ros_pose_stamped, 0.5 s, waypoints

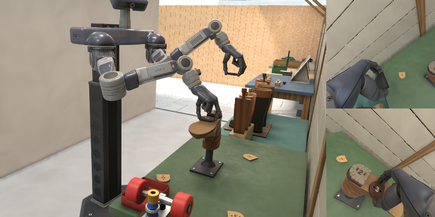R 592 -106 250, 1 0 -100, 99 12 1, 47, tips 15 15 125, 24 76 126, 6 77 126, -10 43 56, -22 42 51. L 578 168 405, 1 0 -100, -99 -12 -1, 44, tips 15 -18 124, 24 -77 125, 5 -77 125, -10 -43 56, -22 -42 51. Base. Camera 1061 -1119 599, -54 79 -28, 82 57 4
right_pose: {position: {x: 0.5923, y: -0.1063, z: 0.2495}, orientation: {x: 0.664, y: 0.747, z: 0.003, w: 0.006}}
right_gripper: {position: 0.0466}
right_thumb: {thumb_x: 0.0153, thumb_y: 0.0150, thumb_z: 0.1245}
right_index: {index_x: 0.0243, index_y: 0.0764, index_z: 0.1257}
right_middle: {middle_x: 0.0065, middle_y: 0.0769, middle_z: 0.1256}
right_ring: {ring_x: -0.0105, ring_y: 0.0430, ring_z: 0.0556}
right_little: {little_x: -0.0220, little_y: 0.0417, little_z: 0.0508}
left_pose: {position: {x: 0.5778, y: 0.1681, z: 0.4051}, orientation: {x: -0.749, y: 0.663, z: -0.005, w: 0.003}}
left_gripper: {position: 0.0445}
left_thumb: {thumb_x: 0.0148, thumb_y: -0.0178, thumb_z: 0.1244}
left_index: {index_x: 0.0240, index_y: -0.0772, index_z: 0.1253}
left_middle: {middle_x: 0.0054, middle_y: -0.0773, middle_z: 0.1250}
left_ring: {ring_x: -0.0104, ring_y: -0.0431, ring_z: 0.0556}
left_little: {little_x: -0.0221, little_y: -0.0419, little_z: 0.0508}
base: {forward: 0.0000, left: 0.0000, turn_left: 0.000}

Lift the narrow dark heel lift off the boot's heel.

right_pose: {position: {x: 0.5923, y: -0.1063, z: 0.2488}, orientation: {x: 0.664, y: 0.747, z: 0.004, w: 0.004}}
right_gripper: {position: 0.0642}
right_thumb: {thumb_x: 0.0151, thumb_y: 0.0055, thumb_z: 0.1246}
right_index: {index_x: 0.0243, index_y: 0.0893, index_z: 0.1256}
right_middle: {middle_x: 0.0066, middle_y: 0.0884, middle_z: 0.1254}
right_ring: {ring_x: -0.0105, ring_y: 0.0410, ring_z: 0.0596}
right_little: {little_x: -0.0220, little_y: 0.0397, little_z: 0.0548}
left_pose: {position: {x: 0.5774, y: 0.1680, z: 0.4042}, orientation: {x: -0.746, y: 0.666, z: -0.003, w: 0.004}}
left_gripper: {position: 0.0299}
left_thumb: {thumb_x: 0.0192, thumb_y: -0.0588, thumb_z: 0.1093}
left_index: {index_x: 0.0214, index_y: -0.0547, index_z: 0.1201}
left_middle: {middle_x: 0.0053, middle_y: -0.0558, middle_z: 0.1179}
left_ring: {ring_x: -0.0107, ring_y: -0.0435, ring_z: 0.0555}
left_little: {little_x: -0.0216, little_y: -0.0418, little_z: 0.0507}
base: {forward: -0.0005, left: 0.0004, turn_left: 0.001}
